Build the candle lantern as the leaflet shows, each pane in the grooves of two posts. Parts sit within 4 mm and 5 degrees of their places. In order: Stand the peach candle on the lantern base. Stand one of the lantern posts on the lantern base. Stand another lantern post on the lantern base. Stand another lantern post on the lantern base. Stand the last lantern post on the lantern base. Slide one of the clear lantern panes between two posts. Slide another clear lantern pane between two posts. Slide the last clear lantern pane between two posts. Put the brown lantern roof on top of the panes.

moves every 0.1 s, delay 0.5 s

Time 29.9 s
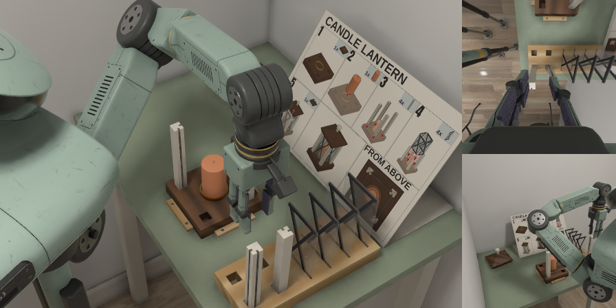C545 R509701406501600501585499553039e470668481

R500515500
R501510501
R500506501
hold
R500500500
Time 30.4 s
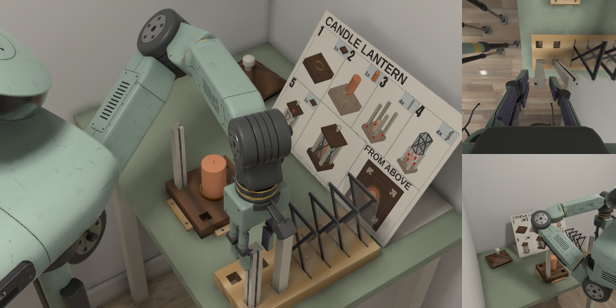C545 R508714402500600501585499553039e473672482

hold
hold
R500500500500500501461
hold
hold
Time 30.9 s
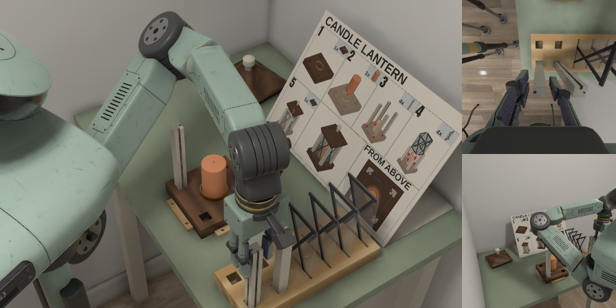C545 R509718402501600500585499553039e473674483

hold
hold
hold
hold
hold
R500498500
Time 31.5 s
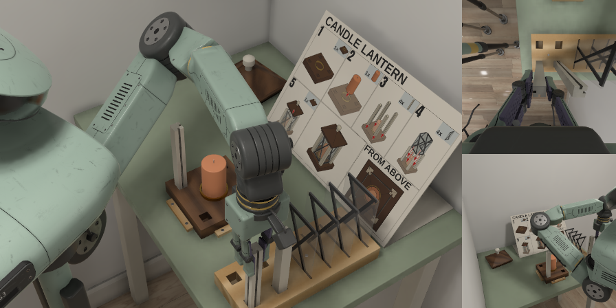C545 R509718402500600500585500553020e473674483

R500492500
R500485500
R500478500
R500472504
R498468514
R499471527
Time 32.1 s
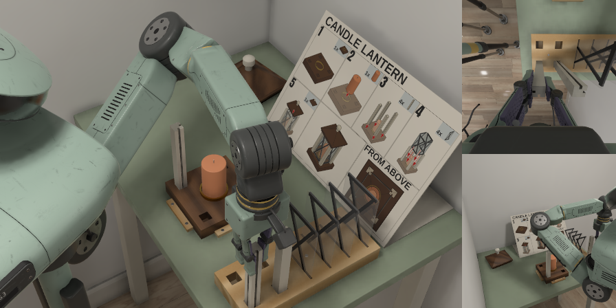C545 R509716402500600500585500553019e473673483

R501484541
R506495550
R510500554
R513500553e474511518
R516501553e474506514
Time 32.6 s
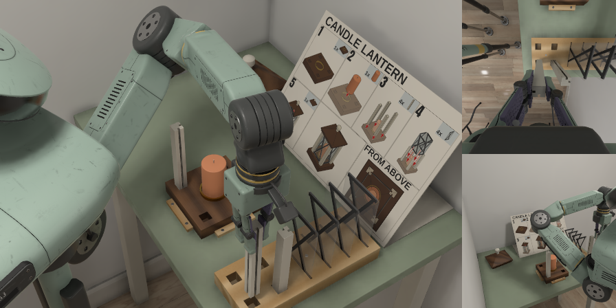C545 R508703407500600500585500553019e469670483

R517500552e475502510
R517500551e477499507
R517500552e481500506
R515500553e482500506
R510501553e479497504
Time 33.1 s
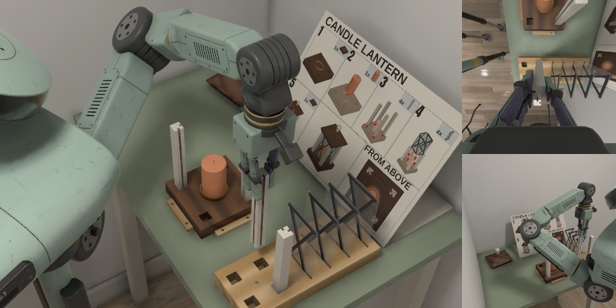C545 R512701431499600500585501553019e460677492

R502501553e476499505
R490500550e474505507
R477500545e462499505
R466500539e453497503
R457499531e450500502
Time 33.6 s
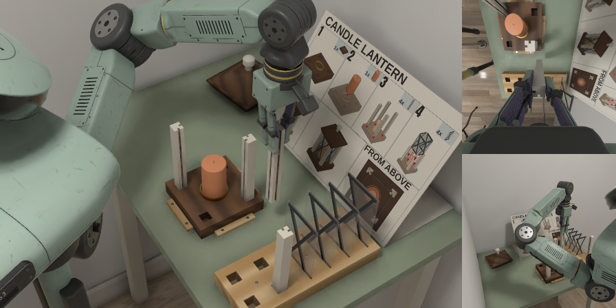C545 R520701460499600500585501553019e447677497

R455502522e449499498
R458510516e451500496
R468515509e463505497
R483518504e479510501
R495517501
